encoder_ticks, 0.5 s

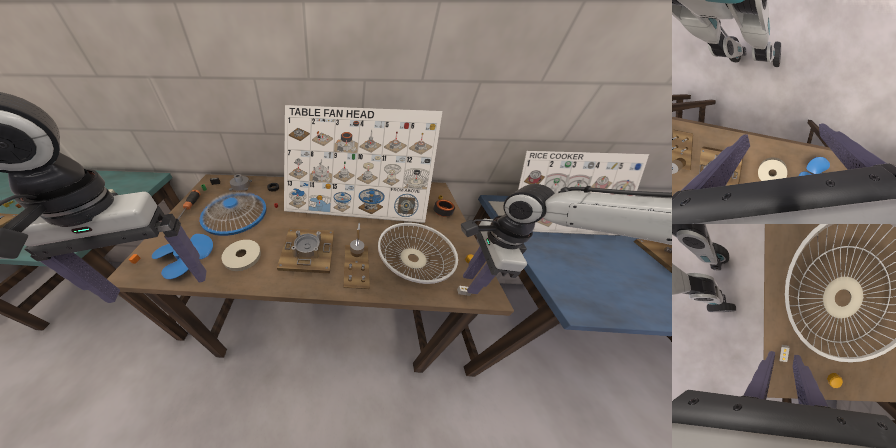R joints 99 59 -121 93 93 -66 134, 466 -372 56, 0 0 -100, 98 -21 0, 34. L joints 125 66 -117 120 104 -88 65, 379 300 229, 0 0 -100, -25 97 0, 128. Torso joints 394. Base. Camera 153 -3 568, 73 -3 -68, -4 -100 0
3169,2725,673,3108,3109,1292,3572,34,3470,2800,718,3411,3233,1046,2783,128,394,0,0,2048

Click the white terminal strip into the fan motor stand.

3131,2712,672,3086,3099,1325,3568,34,3470,2801,718,3412,3233,1046,2784,128,394,0,0,2048
